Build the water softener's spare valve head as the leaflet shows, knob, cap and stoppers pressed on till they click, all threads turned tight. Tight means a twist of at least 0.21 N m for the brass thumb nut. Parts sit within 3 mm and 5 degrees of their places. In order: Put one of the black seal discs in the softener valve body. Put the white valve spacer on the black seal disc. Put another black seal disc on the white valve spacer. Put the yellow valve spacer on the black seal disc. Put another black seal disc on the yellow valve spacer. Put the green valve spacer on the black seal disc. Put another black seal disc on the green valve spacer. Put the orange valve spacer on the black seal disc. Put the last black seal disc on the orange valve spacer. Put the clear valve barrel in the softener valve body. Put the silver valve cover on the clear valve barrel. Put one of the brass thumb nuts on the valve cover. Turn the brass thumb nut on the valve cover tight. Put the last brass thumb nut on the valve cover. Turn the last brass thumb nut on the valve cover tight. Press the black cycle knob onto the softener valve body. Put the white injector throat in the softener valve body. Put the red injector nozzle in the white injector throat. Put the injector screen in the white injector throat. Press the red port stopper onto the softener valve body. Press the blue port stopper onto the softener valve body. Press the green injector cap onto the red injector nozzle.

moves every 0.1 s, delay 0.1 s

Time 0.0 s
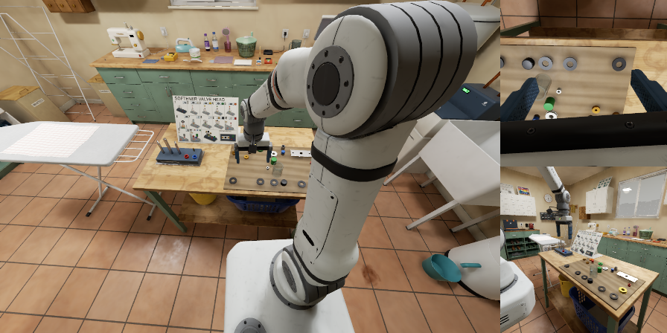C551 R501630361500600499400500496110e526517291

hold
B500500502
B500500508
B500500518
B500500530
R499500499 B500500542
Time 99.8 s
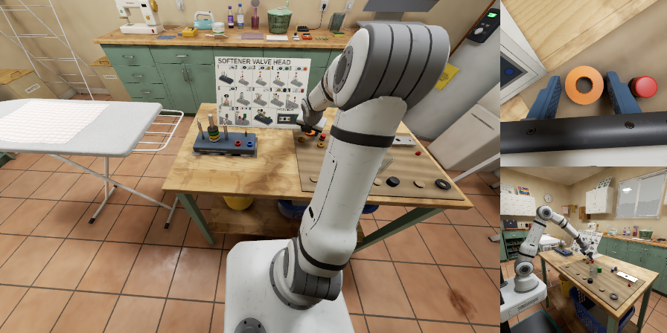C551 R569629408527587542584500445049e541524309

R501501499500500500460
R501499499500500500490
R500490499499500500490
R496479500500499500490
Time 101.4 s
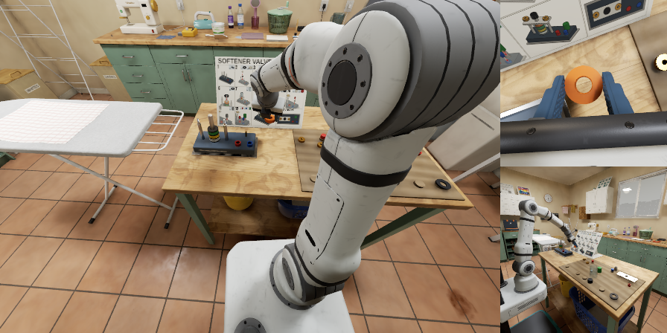C551 R516603398517587547595499467043e529517288

R451482492500494501500
R451483492500494500500
R450483492500493500500
R450482492500492500500
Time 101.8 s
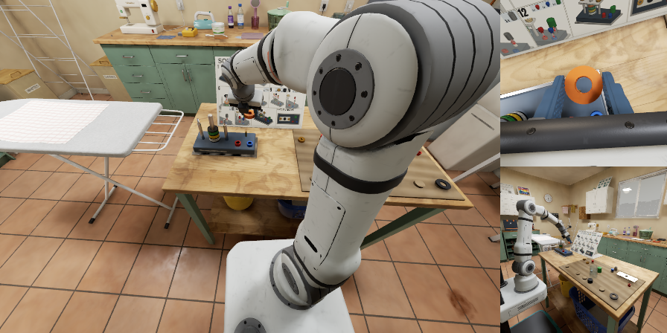C551 R495595394512587548597499477043e526516286

R451482491500493501500
R451483491500494501500
R453483492500494501500
R456484492500494500500
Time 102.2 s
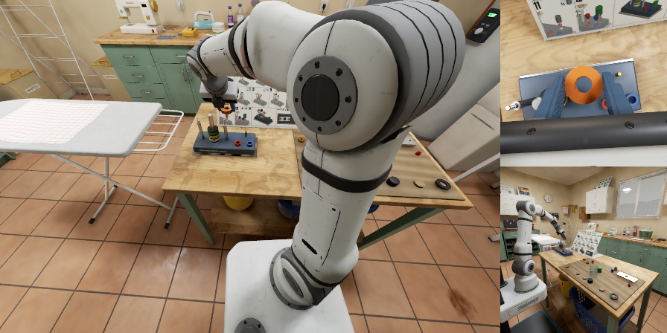C551 R474588390507587549599500486043e522517287

R466488494500495500500
R477492496
R489496498500498501500
R495498499
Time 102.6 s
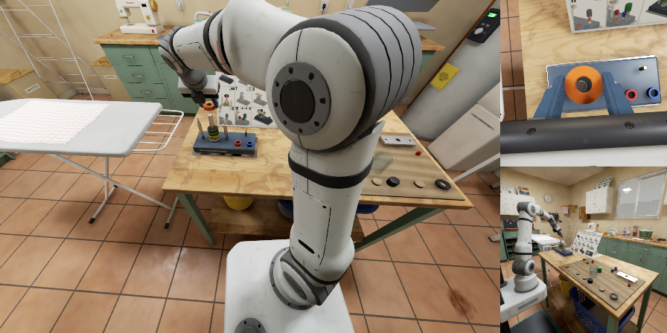C551 R461583388504587550600500492043e517518288

hold
hold
hold
hold
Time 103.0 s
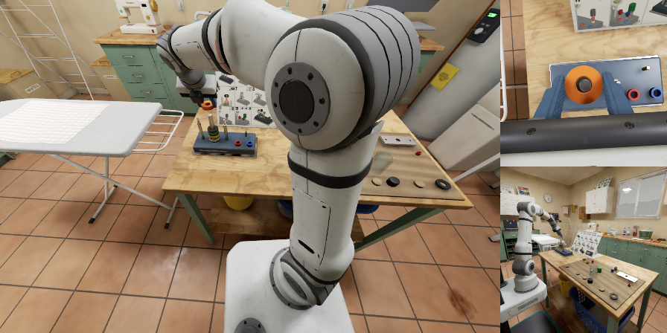C551 R460583388503587550600500493043e517518288

R500509500
R500517500
R500518500
R500514499
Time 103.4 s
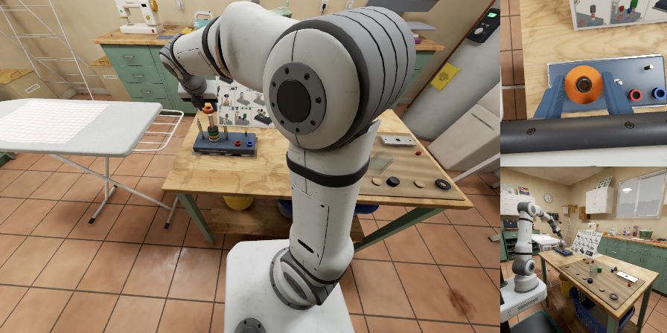C551 R460588388503587550600500493043e516518289

R500511499
R500510500
R500514500
R500521500
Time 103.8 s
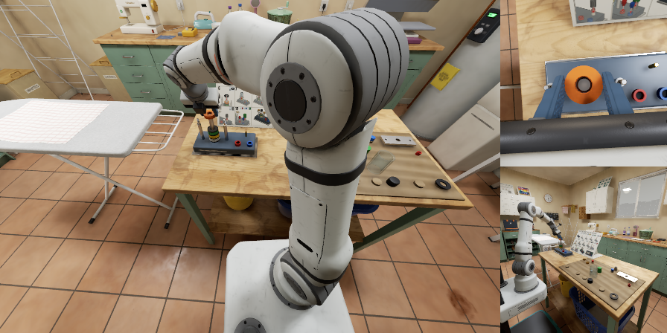C551 R460593388503587550600500493043e516519290

R500526500
R500527500
R500521500
R500515500
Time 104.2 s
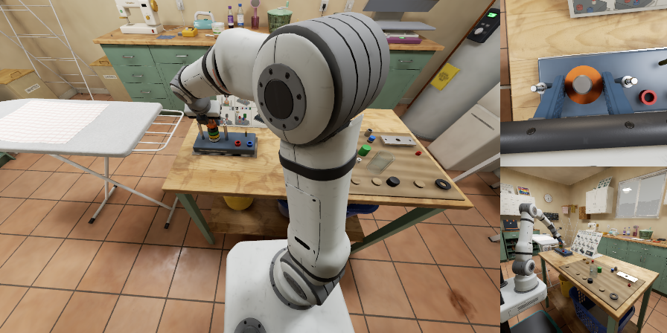C551 R460603388503587550600500493043e514520292

hold
R500502500
hold
hold
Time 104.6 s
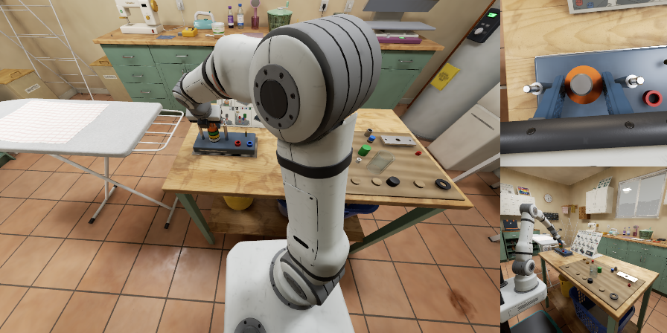C551 R460606388503587550600500493043e513520293

R500500500500500500511
hold
hold
hold
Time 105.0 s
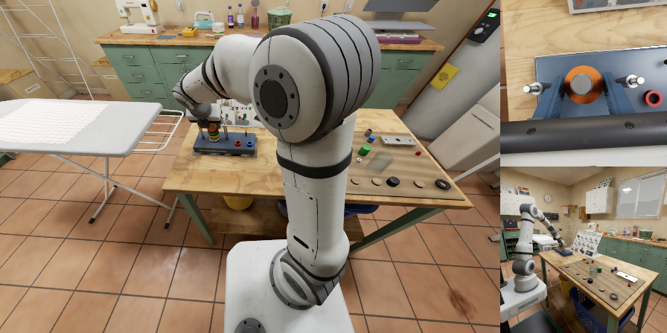C551 R460606388503587550600500493049e513520293

hold
hold
R500494496
R500486488
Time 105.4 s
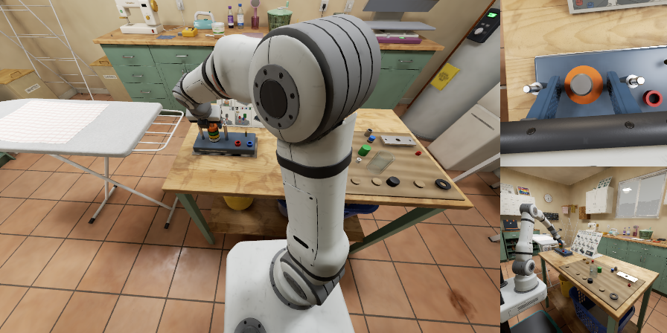C551 R460606388503587550600500493054e513520293

R500476480
R501468473
R513471474499503500500
R533483481499508500500
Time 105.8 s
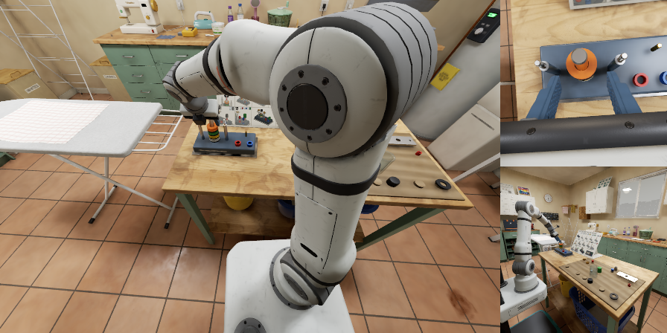C551 R461595379503587550600500493054e518517286

R548496488500511500500
R554502492500510500500
R555504493500510499500
R555505494500512499500
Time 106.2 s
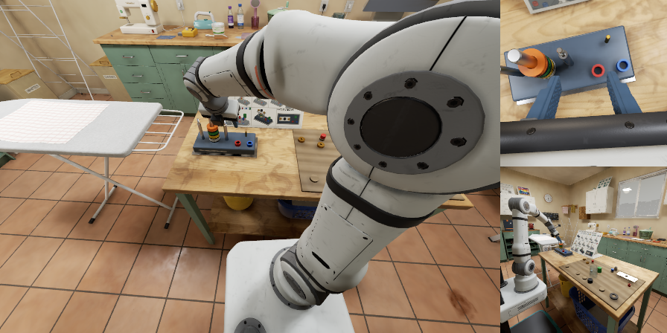C551 R481593374510587549598501479054e527515276

R555504493500514500500
R556504491500514500500
R556504491499512499500
R556504491499512499500
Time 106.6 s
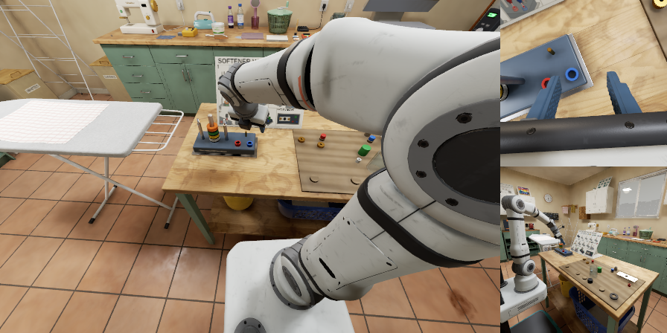C551 R505596370519587546592501460054e534514267

R556504492500512499500
R556504491500512499500
R555504491500511499500
R556504491500511500500
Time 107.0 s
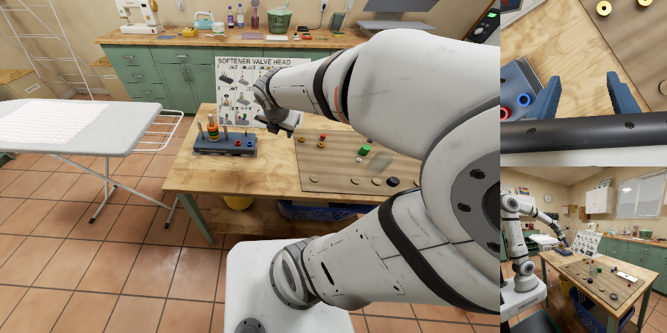C551 R529597367527587541584500445054e537515259

R556504491500512500500
R556503491500512499500
R556504491500512499500
R556504490500512499500
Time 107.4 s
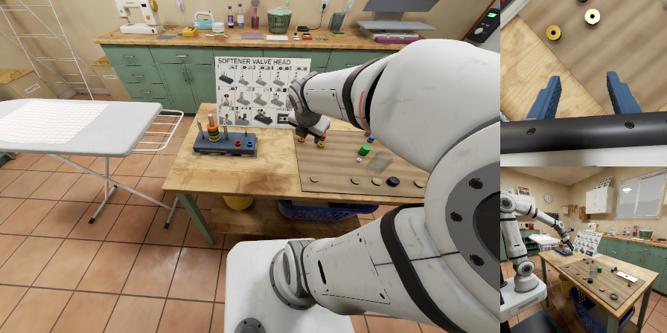C551 R553599363533587536573501432054e535515255

R556504490500512499500
R555504490500512499500
R555504489500512499500
R556503488500511499500
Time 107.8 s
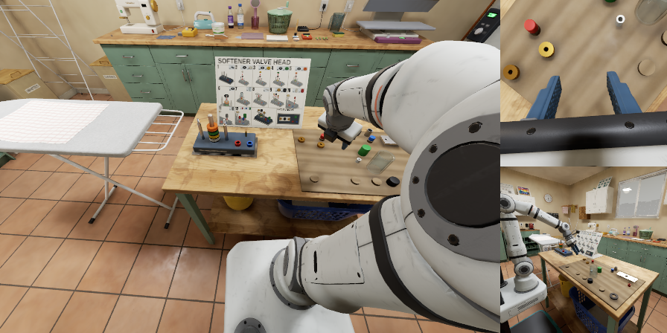C551 R576601358539587530560501420054e532515257

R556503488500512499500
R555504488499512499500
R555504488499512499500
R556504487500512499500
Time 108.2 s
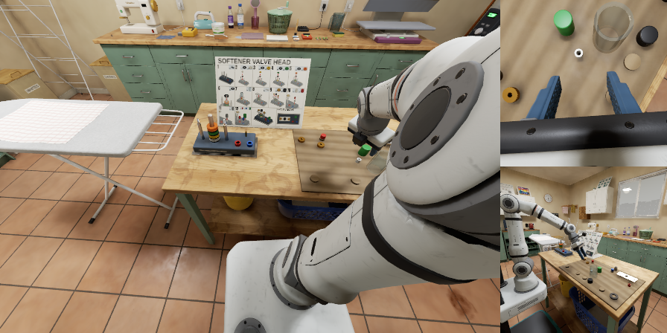C551 R599603353543587522546500411054e533514264

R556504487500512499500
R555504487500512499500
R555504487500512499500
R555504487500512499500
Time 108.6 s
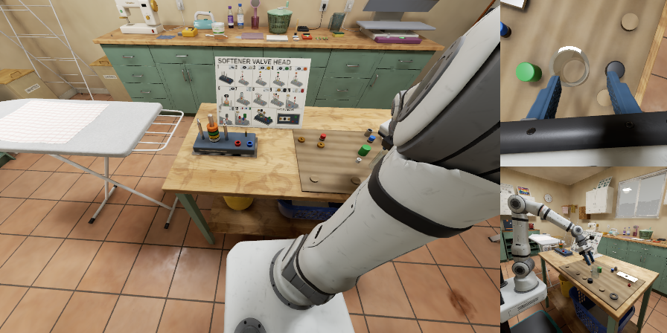C551 R623605347547587515529500404054e539515273

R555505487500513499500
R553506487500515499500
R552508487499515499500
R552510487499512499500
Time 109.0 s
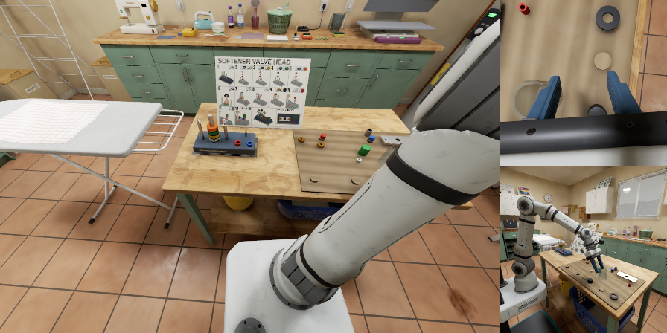C551 R645607342549587505509500400054e551517282

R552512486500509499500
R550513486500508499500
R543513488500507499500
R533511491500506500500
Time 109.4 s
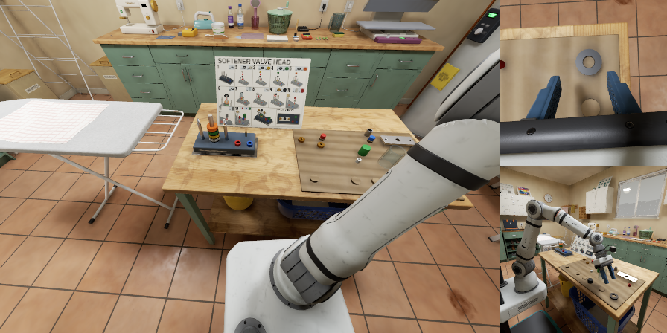C551 R666612336549587498496500400054e566522289

R520507494500505500500
R509503498
hold
hold
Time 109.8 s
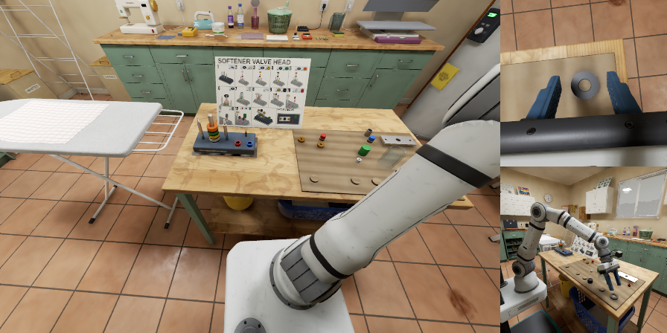C551 R674614334549587495490500401054e573525291

hold
R500508500
R500516500
R500524501
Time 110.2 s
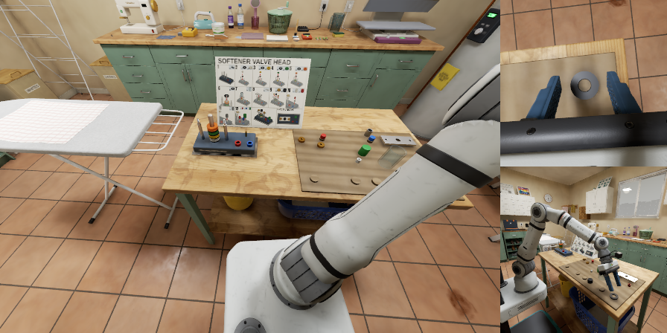C551 R674617334549587495490500401054e574526292

R500526501
R500523500
R500517500
R500509500
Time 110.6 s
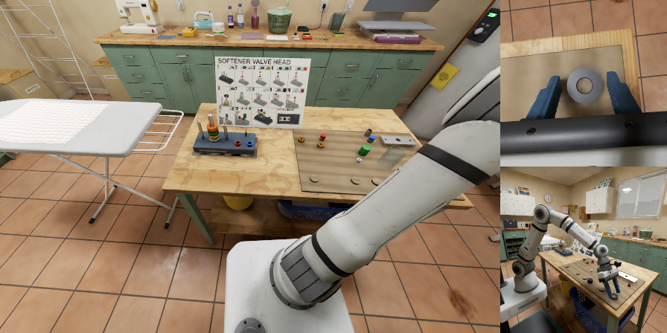C551 R674627334549587495490500401054e577528294

hold
hold
R500499500500500500460
R500500500500500500460
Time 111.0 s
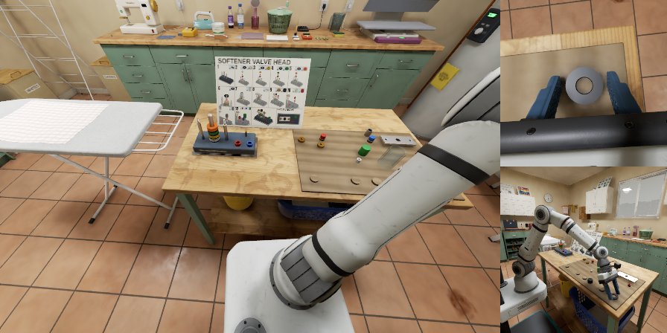C551 R674628334549587495490500401054e578529295

R500500500500500500460
R500500500500500500460
R500500500500500500490
R500500500500500500490
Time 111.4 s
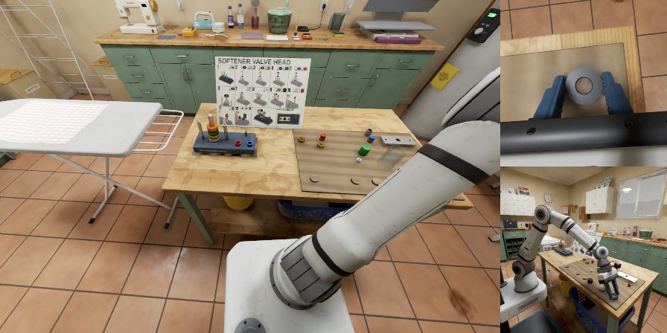C551 R674628334549587495490500401043e578529295

R500498500500500500490
R499488500
R495476501500499500500
R481469505500496500500
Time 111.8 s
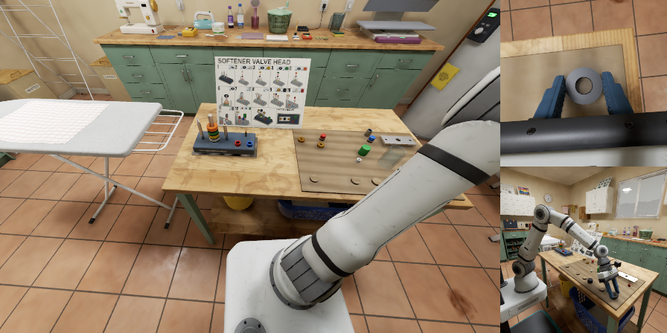C551 R673625334549587495490500400043e577528294

R467468509500493500500
R457470511500491500500
R453474513500491500500
R450479514500490500500
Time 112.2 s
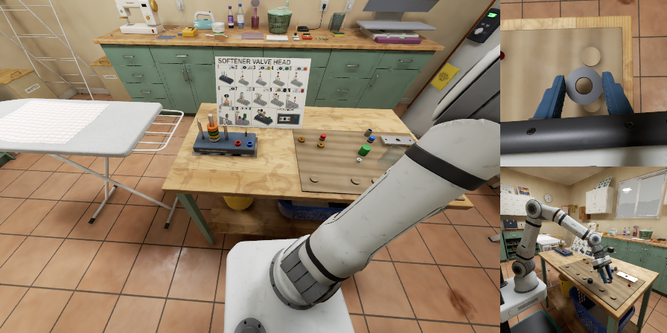C551 R659612338550587500501500400043e565521289

R448483514500489501500
R447488514500488501500
R446491515500487501500
R445493516500487501500
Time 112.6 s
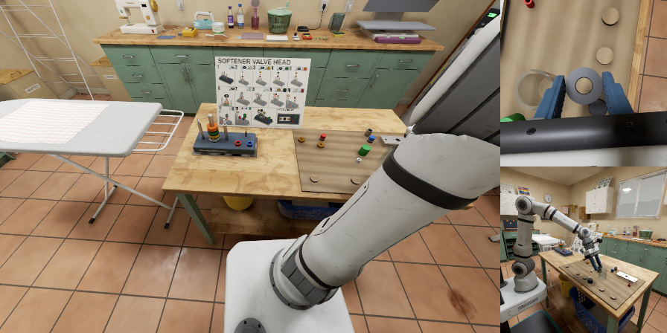C551 R636605344549586509518500402043e549516281

R445494515500487501500
R445494515500488501500
R445494515500488501500
R445494516500488501500
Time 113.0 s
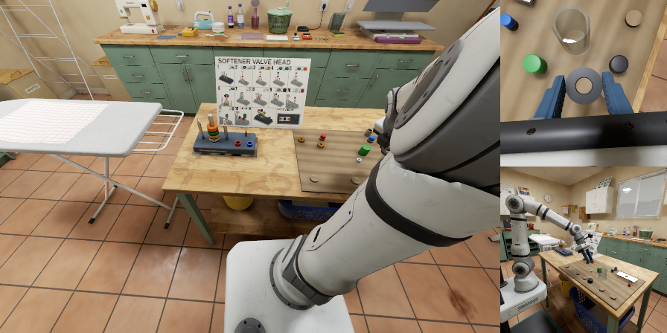C551 R613602350547587517535500406043e538514271

R445494516500488501500
R444494515500488501500
R444494515500488501500
R444494515500488501500
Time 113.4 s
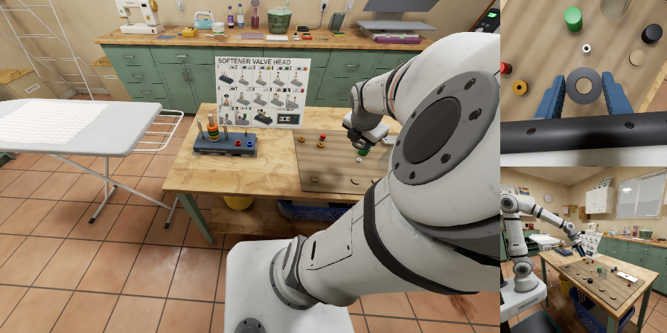C551 R589599356543587525551499414043e532514262

R444494516500487501500
R444495515500487501500
R444494515500488501500
R444494515500488501500
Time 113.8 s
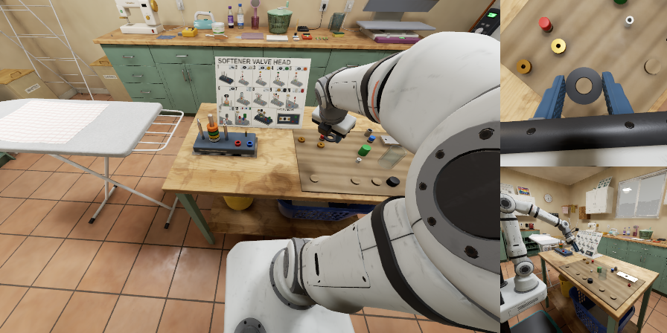C551 R565597362538587532566499425043e533515257

R444494516500488501500
R444495516500488501500
R443494516500488501500
R443494515500488501500
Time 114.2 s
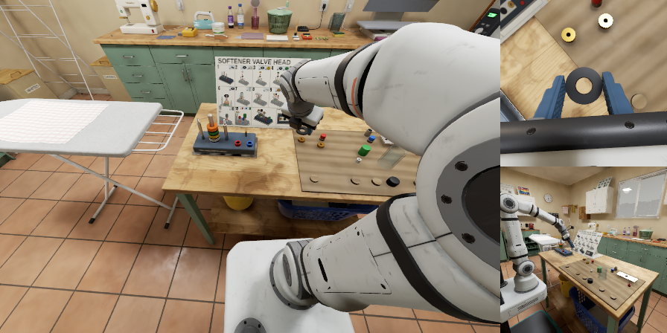C551 R542594368532587538578499437043e535515258

R444494515500488501500
R444495515500488501500
R443494515500487500500
R443494515500487500500
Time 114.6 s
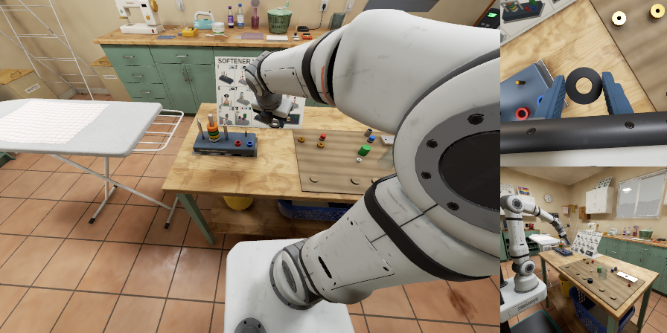C551 R518591374524587543588499452043e535514265

R443494515500487501500
R444494515500486501500
R444494514500484501500
R444494514501486501500
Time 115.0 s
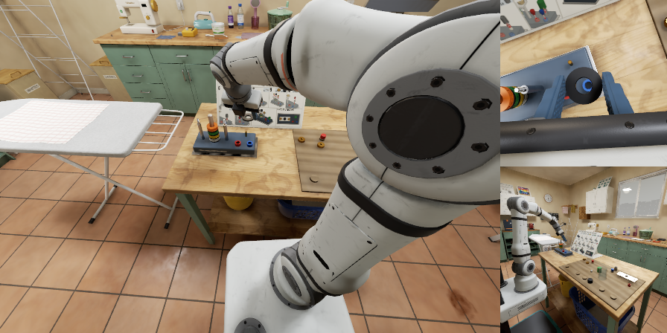C551 R494588380515587547596499470043e531515274

R444493514501490501500
R445492514500491500500
R449492513500491500500
R461494510500493501500
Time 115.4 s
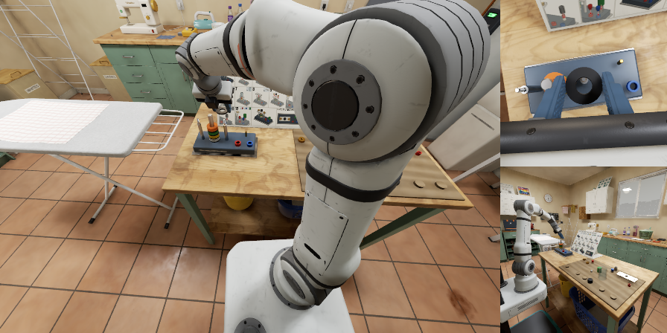C551 R470585386508587549599499486043e522516283

R474496507500495501500
R486497504500497501500
R493499502
hold
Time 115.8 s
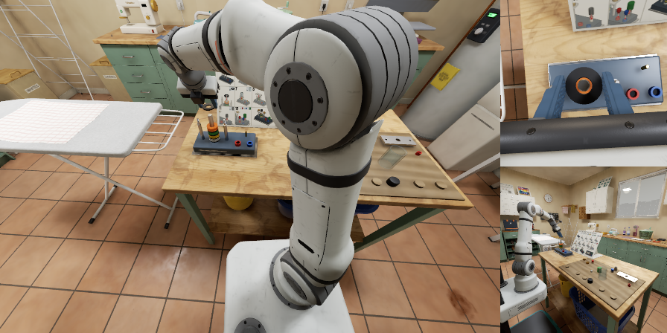C551 R460584388504587549600500492043e517518289

hold
hold
R500509499
R500518499
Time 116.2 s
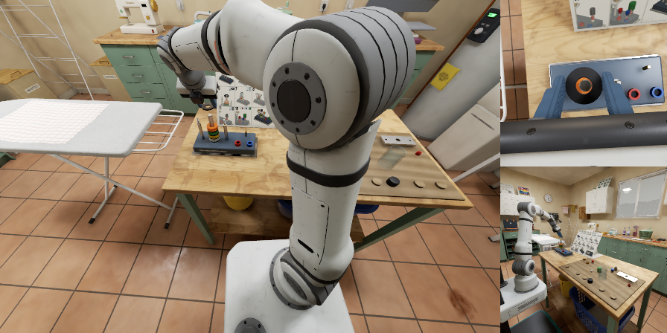C551 R460584388503587549600500492043e516518289

R500519500
R500515500
R500512500500499500500
R500511500
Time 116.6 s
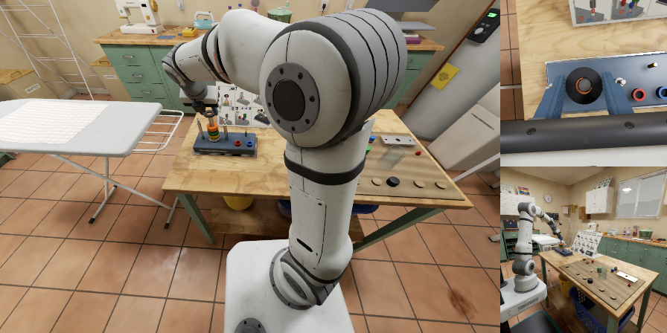C551 R460592388503587549600500492043e516519290

R501517500
R500524500
R500524500
R500518500
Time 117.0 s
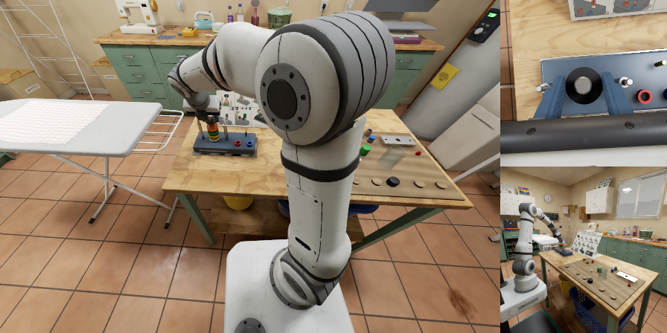C551 R460600388503587549600500493043e515519291

R500510499
R500503500
hold
hold
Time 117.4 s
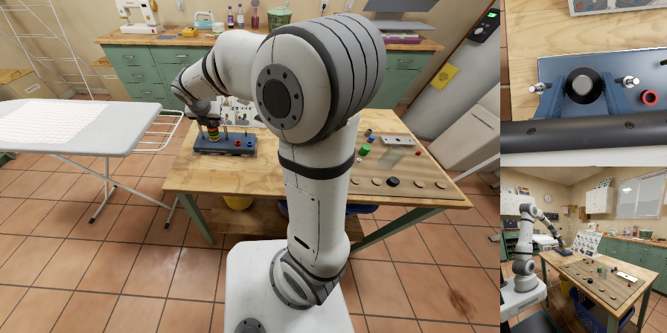C551 R460603388503587549600500493043e514520292

R500500500500500500520
hold
hold
hold
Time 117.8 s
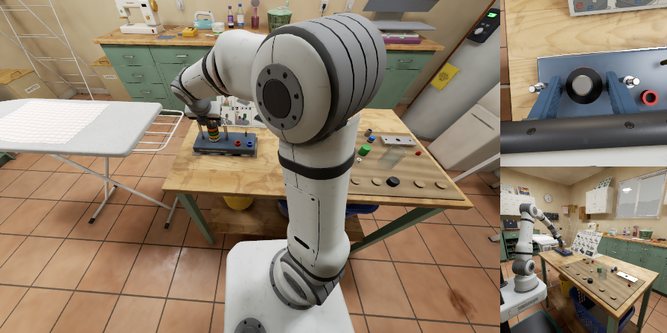C551 R460603388503587549600500493056e514520292

hold
hold
R500495496
R499486488
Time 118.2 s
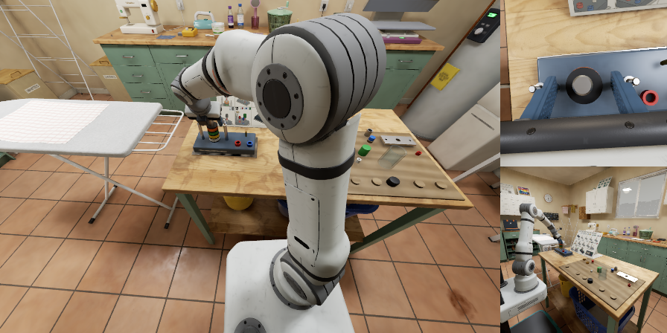C551 R460603388503587549600500493063e514520292

R500475479
R502467473
R514471473500503500500
R533483479500508500500
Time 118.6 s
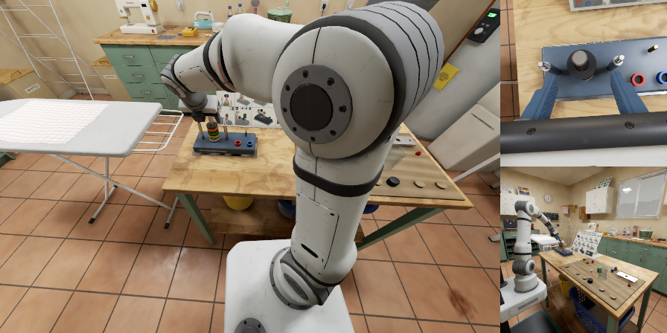C551 R461592379503587549600500493063e518517285

R548494486500511500500
R555501491500511499500
R557503493500512499500
R557504493500514500500
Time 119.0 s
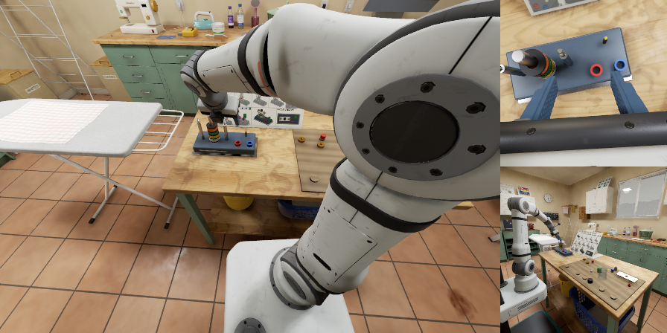C551 R479590373510587549598500480063e528515275

R557504492500514500500
R557504492499514499500
R557504493499514499500
R557505493500513499500
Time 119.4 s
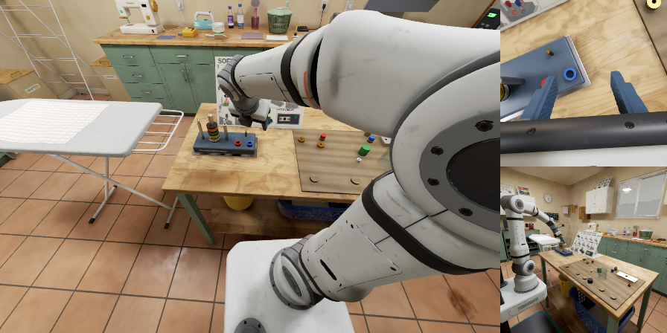C551 R506592370520587545591500458063e535514266

R558505493500513499500
R558504493500513500500
R557504493500513500500
R557504492500513499500
